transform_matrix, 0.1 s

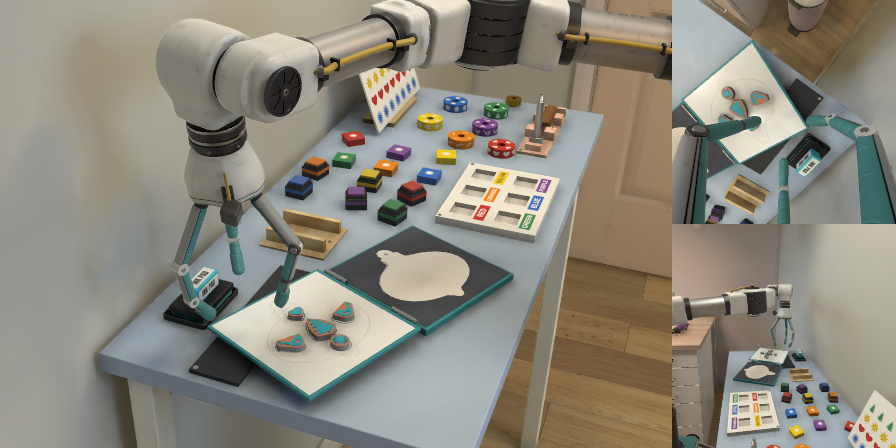R 613 182 72, -1 -13 -99, 99 10 -2, 79, tips 0 -46 199, 40 23 199, -40 22 199. Base. Camera 169 902 648, 36 -79 -50, -91 -41 0
matrix: -0.106 0.994 -0.006 0.613 0.986 0.104 -0.131 0.182 -0.129 -0.020 -0.991 0.072; gripper: 0.079; thumb: 0.000 -0.046 0.199; index: 0.040 0.023 0.199; middle: -0.040 0.022 0.199
base: 0.000 0.000 0.000

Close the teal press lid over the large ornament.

matrix: -0.154 0.986 -0.064 0.565 0.969 0.139 -0.202 0.201 -0.191 -0.093 -0.977 0.077; middle: -0.039 0.022 0.199
